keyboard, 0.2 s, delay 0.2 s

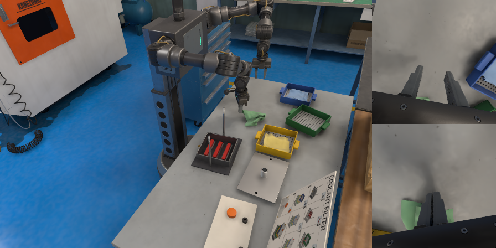R 236 983 1263, 0 100 0, -5 0 100, 2. L 395 892 1487, 0 100 0, 97 0 -24, 40. Base. Camera 1041, -6 64 77, 100 9 0

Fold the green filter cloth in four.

R> a6 r2 s6 e1 x2 L> a3 f4 s16 q2
